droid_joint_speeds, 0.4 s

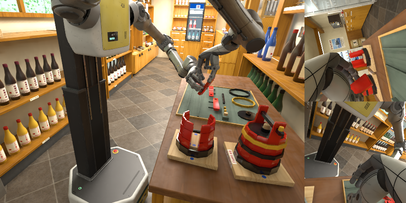R joints 103 32 -121 75 -19 71 57, 557 -9 1052, 0 0 -100, -88 48 0, 21, tips 15 32 134, 25 69 135, 7 69 135, -11 44 71. L joints 11 63 -49 111 -24 17 -2, 527 184 938, 83 -39 -40, 38 92 -11, 26, tips 15 -28 134, 26 -71 135, 7 -70 135, -11 -46 60. Torso joints 801. Base. Camera 642 -735 1267, -36 83 -43, 91 42 4

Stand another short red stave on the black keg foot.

[0.07, -0.31, -0.01, -0.31, 0.17, 0.01, 0.18, 0.80, 0.000, 0.000, 0.000, 0.000, 0.000, 0.000, 0.000, 0.000, 0.000, 0.000, 0.000, 0.000, 0.07, -0.72, 0.08, -0.36, -0.16, 0.26, -0.76, 0.89, 0.000, 0.000, 0.000, 0.000, 0.000, 0.000, 0.000, 0.000, 0.000, 0.000, 0.000, 0.000, 0.000, 0.000, 0.000, 0.000]
